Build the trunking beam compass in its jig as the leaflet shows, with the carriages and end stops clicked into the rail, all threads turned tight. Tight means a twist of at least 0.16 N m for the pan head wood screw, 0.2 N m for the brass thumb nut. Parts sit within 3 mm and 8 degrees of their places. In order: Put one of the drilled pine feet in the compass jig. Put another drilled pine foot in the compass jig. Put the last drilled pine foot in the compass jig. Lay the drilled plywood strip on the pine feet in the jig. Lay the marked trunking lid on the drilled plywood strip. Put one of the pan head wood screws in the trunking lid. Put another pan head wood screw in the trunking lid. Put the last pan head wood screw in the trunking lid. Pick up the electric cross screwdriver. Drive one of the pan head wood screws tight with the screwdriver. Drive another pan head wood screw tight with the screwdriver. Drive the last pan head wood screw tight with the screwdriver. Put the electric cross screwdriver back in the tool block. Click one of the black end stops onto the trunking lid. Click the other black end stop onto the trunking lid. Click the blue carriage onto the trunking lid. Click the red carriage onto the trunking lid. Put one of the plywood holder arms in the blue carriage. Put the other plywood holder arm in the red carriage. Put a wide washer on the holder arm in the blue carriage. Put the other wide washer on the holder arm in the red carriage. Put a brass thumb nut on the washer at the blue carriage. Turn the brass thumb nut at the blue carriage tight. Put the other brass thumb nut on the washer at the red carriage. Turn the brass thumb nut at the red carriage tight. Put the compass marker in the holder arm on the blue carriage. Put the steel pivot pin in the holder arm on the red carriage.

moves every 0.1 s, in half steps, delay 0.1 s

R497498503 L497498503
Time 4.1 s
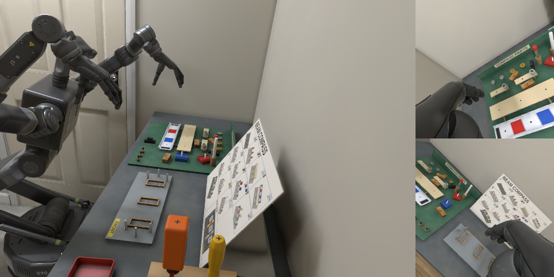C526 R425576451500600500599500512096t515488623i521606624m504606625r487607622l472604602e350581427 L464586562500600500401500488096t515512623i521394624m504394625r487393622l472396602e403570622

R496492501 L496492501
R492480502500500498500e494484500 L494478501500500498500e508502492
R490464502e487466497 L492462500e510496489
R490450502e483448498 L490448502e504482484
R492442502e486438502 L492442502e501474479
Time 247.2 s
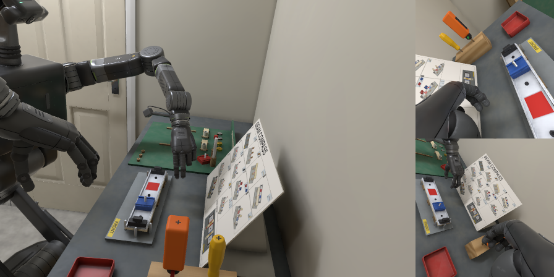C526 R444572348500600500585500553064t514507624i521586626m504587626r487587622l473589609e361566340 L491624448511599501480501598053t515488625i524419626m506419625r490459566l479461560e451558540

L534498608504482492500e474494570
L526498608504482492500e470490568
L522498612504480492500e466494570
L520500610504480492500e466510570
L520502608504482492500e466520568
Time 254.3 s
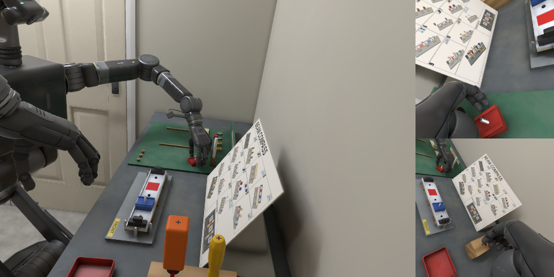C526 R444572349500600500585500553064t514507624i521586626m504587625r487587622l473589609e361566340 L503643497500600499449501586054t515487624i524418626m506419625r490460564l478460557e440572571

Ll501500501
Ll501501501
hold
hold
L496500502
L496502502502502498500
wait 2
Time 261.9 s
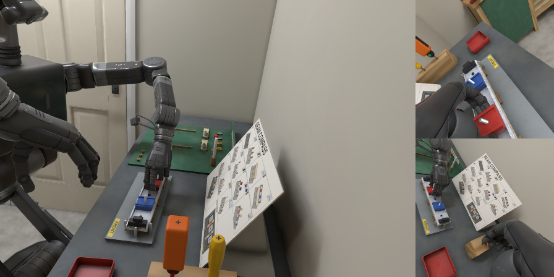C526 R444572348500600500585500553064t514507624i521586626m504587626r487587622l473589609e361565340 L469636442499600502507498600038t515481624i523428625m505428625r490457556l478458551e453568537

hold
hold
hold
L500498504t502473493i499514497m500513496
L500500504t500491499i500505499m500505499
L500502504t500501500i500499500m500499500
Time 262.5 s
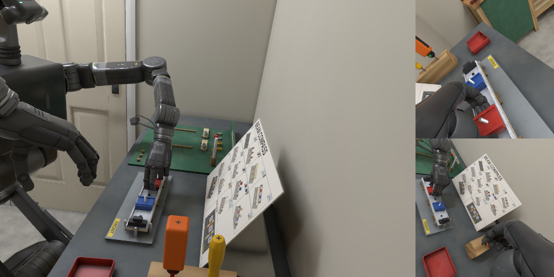C526 R444572348500600500585500553064t514507624i521586626m504587626r487587622l473589609e361565340 L469636442499600502507498600038t515481624i523427625m506428625r490457556l478458551e453567537

Lt500501500i500499500m500499500
Lt500501500i500498500m500498500
Lt500502500i500498500m500498500
L498496502t500506500i500495500m500495500r500501501l500501501
Li500493500m500493500r500502504l501502504
L498494502i500496500m500495500l500501503
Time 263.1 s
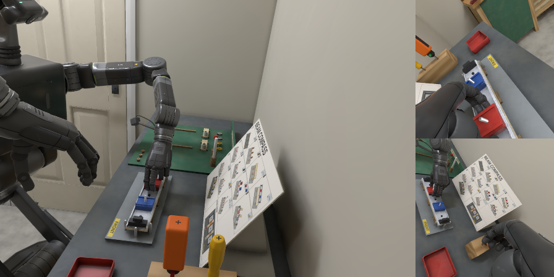C526 R444572348500600500585500553064t514507624i521586626m504587626r487587622l473589609e361565340 L469636442499600502507498600046t515485625i523423626m506423626r490457556l478458551e453568538

L498492502t500501500m501498500r500501507l501502505
L498474502t500499500l500500503
L500452504500498500500r500500504l500500503e494472506
Re500500500 L502424510500486500500r500500502l500500502e488450512
L506410520500472500500r500500502e480436524
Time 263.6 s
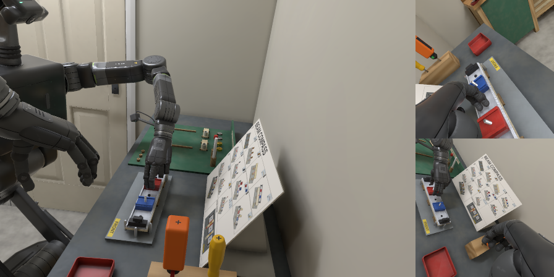C526 R444572348500600500585500553064t514507624i521586626m504587626r487587622l473589609e361565340 L469631442499600502506498600054t515488625i523419626m507419626r490459564l478460557e453565538

Re502498500 L520420546500462500500e472440546
L534444574500456500500l501500501e468456562
L546466594498454498500e464470576
L546488602500454500500l500501501e464482574
L548498604500454500500l500501501e464492570
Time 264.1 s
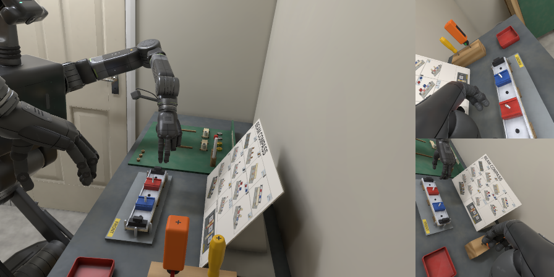C526 R444572348500600500585500553064t514507624i521586626m504587626r487587622l473589609e361565340 L476615455499600501474499596053t515487625i523419626m507419626r490459566l479460559e446552551

L550498604500454500500e464496564
L550500604500454500500e466512564
L548498604502454498500e468520560
L548498606502452498500
L548496602500454498500
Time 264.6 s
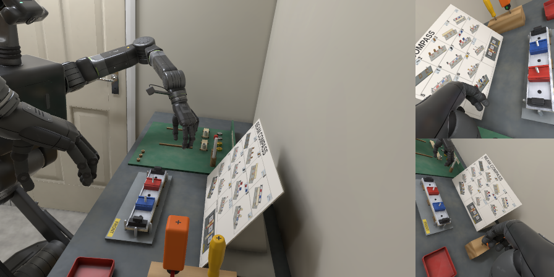C526 R444572348500600500585500553064t514507624i521586626m504587626r487587622l473589609e361565340 L489615482499600500437499578053t515487625i523419626m507419626r490459566l479461560e437554568

L548498602500454500500e474526542
L550500604502454500500e476528538
L548498602502454500500e478518530
L548500604502452498500
L544512596502454498500e488526520
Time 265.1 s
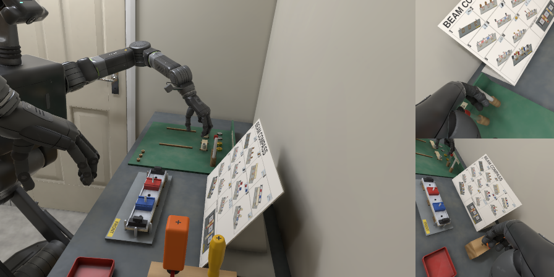C526 R444572349500600500585500553064t514507624i521586626m504587626r487587622l473589609e361565340 L502615508499600500411499546053t515487625i523419626m507419626r490459566l479461560e430559579

L540530586502456498500e496528512
L528550558500462500500
L514562530500468498500
L502556508502480498500
L498542500502488498500
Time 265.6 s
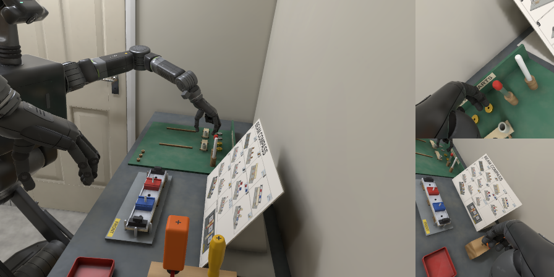C526 R444572349500600500585500553064t514507624i521586626m504587626r487587622l473589609e361565340 L511624526500600499401500511053t515487625i523419626m507419626r490459566l479461560e429565582

L496520498500496500500
hold
hold
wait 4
L498498498
hold
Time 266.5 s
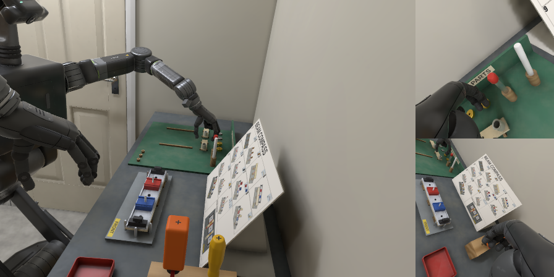C526 R444572349500600500585500553064t514507624i521586626m504587626r487587622l473589609e361565340 L511630526500600500400500506053t515487625i523419626m507419626r490459566l479461560e430566581

hold
hold
L498504500t500495500i500505500m500506500
L498510500t500489500i500511500m500511500
L498514500t500492499i500504499m500504499r500500499l500500499
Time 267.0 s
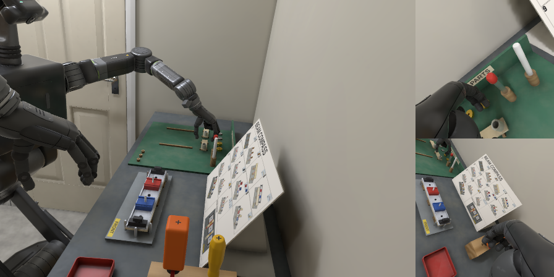C526 R444572349500600500585500553064t514507624i521586626m504587625r487587622l473589609e361565340 L511631526500600500400500506048t515485625i523422626m507422626r490459566l479461560e430566581

L498514500t500500499i500501500m500501500r500501500l501500500
L498514500t500498500i500503500m500503500
L498514500t500493499i500505500m500505499r500500499e502514502
L500514502t501479496i499511498m499510497r500500497l500500498
L498514502t500499500i500502500m500502500r500499500l499500500
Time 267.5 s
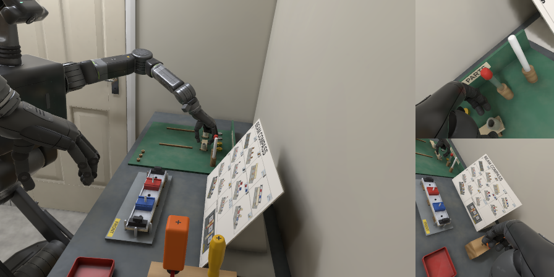C526 R444572349500600500585500553064t514507624i521586626m504587626r487587622l473589609e361565340 L511635526500600500400500506031t515475624i523430625m507430625r490460566l479461560e431568581

L498512500t500495499i500504499m500503500r500499500l500500499
L498514500t499509502i501496501m500497502r500500502l500500501
L498514500
L498514500
L498508500i500499500
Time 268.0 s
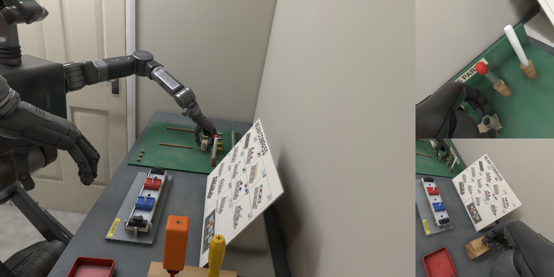C526 R444572349500600500585500553064t514507624i521586626m504587626r487587622l473589609e361565340 L511639526500600500400500506029t515475624i524431625m506431625r490460566l479461559e431570581

hold
hold
Lt500497500i500502500m500503500
Lt500495500i500504500m500505500
Li500504500m500505500
Lt500496500i500504500m500505500
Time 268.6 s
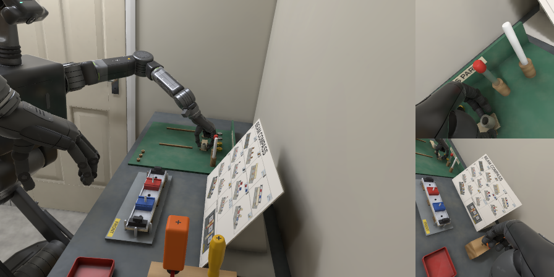C526 R444572349500600500585500553064t514507624i521586626m504587626r487587622l473589609e361565340 L511640526500600500400500506024t515472624i524433625m506434626r490460566l479461559e431571580

Lt500497500i500504500m500505500
Lt500497500i500504500m500505500
Lt500497500i500505500m500506500
Lt500501500i500505500m500501499
Lt500499500i500501500m500501499
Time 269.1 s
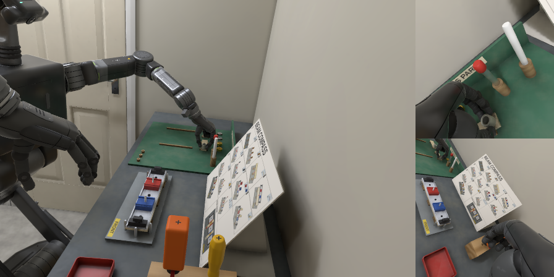C526 R444572349500600500585500553064t514507624i521586626m504587626r487587622l473589609e361565340 L511640526500600500400500506015t515469624i524439625m506440626r490460566l479461559e431571580

Lt501492498i499502499m500503498r500500499
Lt501486496i499503498m500506498r500500497l501500497
Lt501489497
Lt501489497i499505498m500506498r500500497
L498492500r500500497l501499497
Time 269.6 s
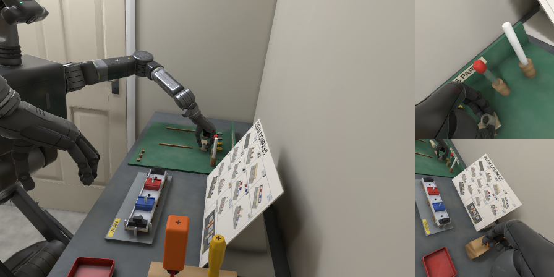C526 R444572349500600500585500553064t514507624i521586626m504587626r487587622l473589609e361565340 L511640526500600500400500506012t515467624i524439625m506441625r490460563l479461557e431571580

L498484500r500500497
L498466500i499506499r500500497
L494452496500504500500t500489496m500506497r500500497l500500498
L478442480500516498500t500488496i499506498l500500498
L458442460500528500500r499499497
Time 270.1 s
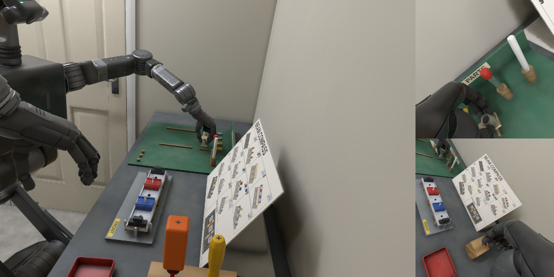C526 R444572349500600500585500553064t514507624i521586626m504587626r487587622l473589609e361565340 L510632524500600500401500510012t515467624i524439625m507442625r491460559l479460553e430569582

L438456440500536500500i499506498l500499499e486488510
L428474430500538500500t501487496m499507497l500499499e490486506
L420486424500538500500t501486496i499507498r500499499
L422486424500538500500t501485495l500499499
L422488424500538502500r500498499
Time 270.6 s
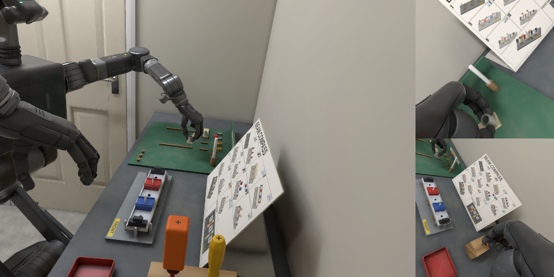C526 R444572348500600500585500553064t514507624i521586626m504587626r487587622l473589609e361565340 L492625507501600500409501542011t515467624i524439625m506442625r490459557l479459551e427566584

L422488424500538502500i498508497
L422488424498538500500t500488496i498507498
L424488426498536500500t500491498i499505499m500505498e516484480
L426488422500536502500t500489497i499506498m500506497e524478472
L434488416500538500500t500491497i499506498m500505498e534476456
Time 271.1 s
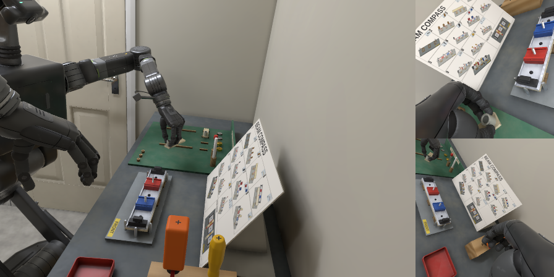C526 R444572349500600500585500553064t514507624i521586626m504587625r487587622l473589609e361565340 L473622487500600500427500569012t515467624i524439625m506442625r490457556l478458551e431563579

L444492408500538500500t500489497e542478446
L458494404498538500500t500488496m500506497e546478434
L470498396498538502500t500490497m500505498
L480496394498536502500t500489497
L482498396500536500500m500506498
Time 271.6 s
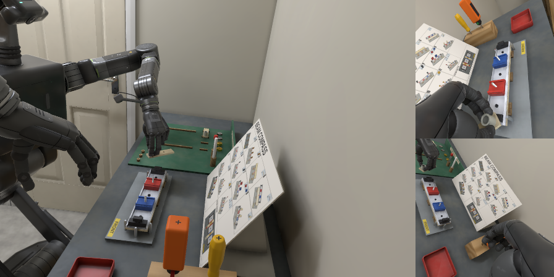C526 R444572348500600500585500553064t514507624i521586626m504587626r487587622l473589609e361565340 L463621464500600500452500588012t515467624i524439625m506442625r490457556l478458551e441559565

L482498396498536500500t500487496i499507498m500507497e540494406
L482498394498538500500t501486496e536500402
L482498396498538500500t501485495e530506402
L482498398498536500500
L484498404498534500500i498508497
